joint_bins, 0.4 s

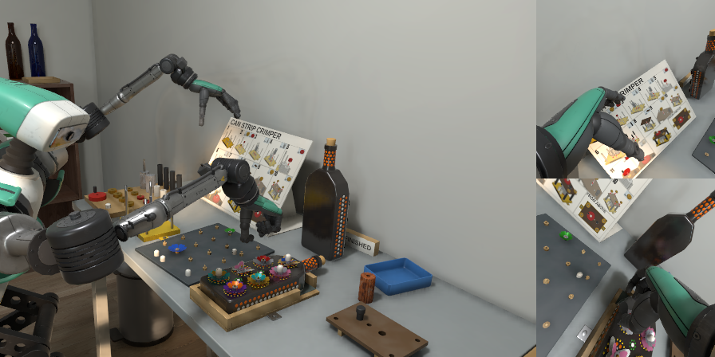R joints 133 53 -98 92 96 -62 10, 658 -193 90, 0 0 -100, 87 49 0, 10, tips 18 29 106, 18 65 108, 6 43 74, -10 40 66, -21 39 59. L joints 141 55 -81 80 92 -75 35, 666 265 295, 20 -31 -93, -98 -4 -19, 96, tips 15 12 123, 21 -106 124, 4 -106 125, -13 -107 122, -28 -104 102. Torso joints 75. Base. Camera 354 -1146 555, 31 90 -30, 95 -31 4

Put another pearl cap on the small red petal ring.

118 104 124 149 99 140 179 27 128 128 128 128 128 128 128 128 128 128 128 128 128 128 128 126 128 127 128 128 130 128 255 128 128 128 128 128 128 128 128 128 128 128 128 128 128 128 130 128 128 128
